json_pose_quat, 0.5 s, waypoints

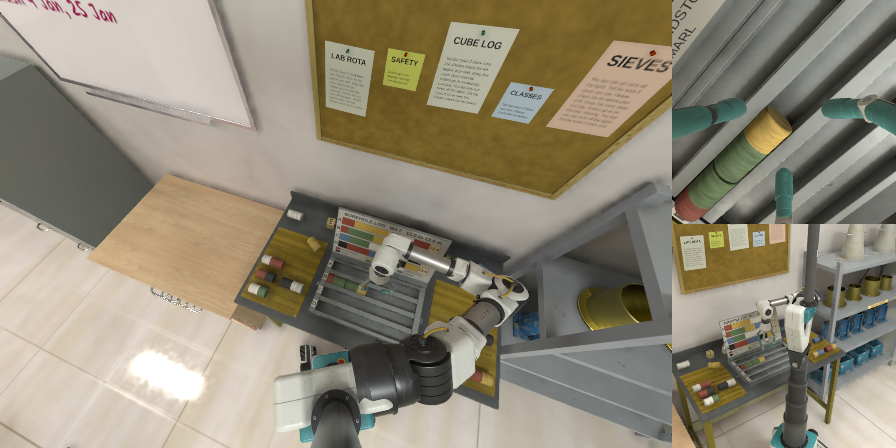R 340 -234 120, 3 0 -100, -96 27 -3, 69, tips 0 -41 199, 35 21 199, -36 21 200. Base. Head -10 59. Camera 41 -20 1191, 50 -8 -86, -17 -99 0
{"arm": {"position": [0.340, -0.234, 0.120], "rotation": [0.011, -0.604, 0.797, -0.011], "gripper": 0.069, "thumb": [0.000, -0.041, 0.199], "index": [0.035, 0.021, 0.199], "middle": [-0.036, 0.021, 0.200]}, "base": [0.000, 0.000, 0.000], "head": [-0.168, 1.032]}

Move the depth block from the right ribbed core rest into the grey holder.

{"arm": {"position": [0.295, -0.438, 0.122], "rotation": [0.008, -0.830, 0.558, -0.007], "thumb": [0.000, -0.041, 0.200], "middle": [-0.036, 0.020, 0.200]}}
